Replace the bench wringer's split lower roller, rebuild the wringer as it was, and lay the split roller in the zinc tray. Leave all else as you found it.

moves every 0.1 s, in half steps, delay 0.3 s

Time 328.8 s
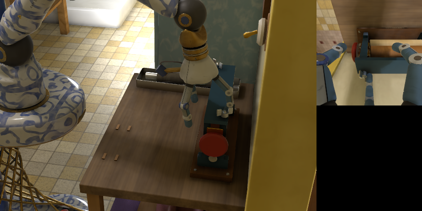C533 R527661500516599497566492575105t500437647i555531646m452530647e443576530

R465498489
R462498501m499496500
R468500516m503494501
R475498526m506491501
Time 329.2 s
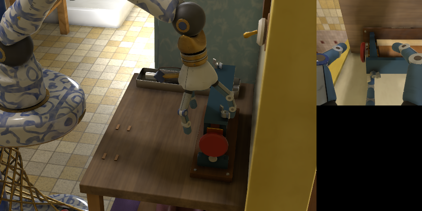C533 R524662493516599497565491575113t500438647i555531646m444539646e442576528

R487498536m508492501
R502500539m510494501
R517500534m509497501
R526500525m507499501
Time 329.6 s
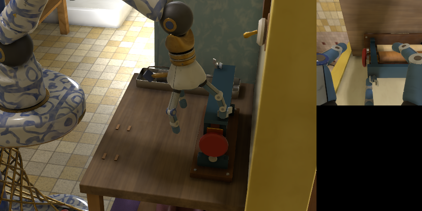C533 R518661495517599497566491574115t500438647i555531646m438534645e437572530

R533502512m504502501
R536502500m501504501
R533502485m499506500
R526502476m496508500
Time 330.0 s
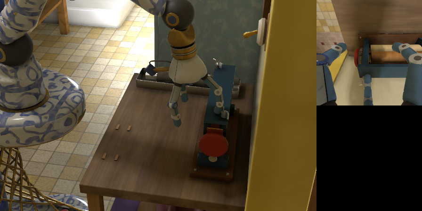C533 R520661502516599497566492574106t500437647i555531646m447524646e438572532

R512500467m494507499
R497500463m492504499
R484500468m492502499
R474500475m493501499
